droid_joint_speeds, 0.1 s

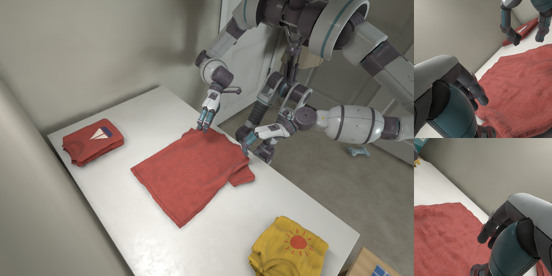R joints 29 35 -44 135 -3 -63 36, 541 -16 116, 41 13 -90, 81 40 42, 38, tips 21 29 153, 30 87 154, 6 87 154. L joints 17 74 -40 141 -11 -40 65, 475 211 103, 41 -10 -91, -80 43 -41, 39, tips 21 -29 153, 30 -87 155, 6 -88 154. Torso joints 509. Base. Camera 1062 527 841, -48 -49 -73, -75 66 5

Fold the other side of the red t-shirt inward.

[0.51, -0.11, -0.06, -0.34, 0.69, 0.06, -0.19, 0.68, 0.000, 0.000, 0.000, 0.000, 0.000, 0.000, 0.000, 0.000, 0.000, 0.54, 0.26, -0.26, -0.14, 1.04, 0.48, -0.65, 0.67, 0.000, 0.000, 0.000, 0.000, 0.000, 0.000, 0.000, 0.000, 0.000, -0.009, 0.000, 0.000, 0.00]
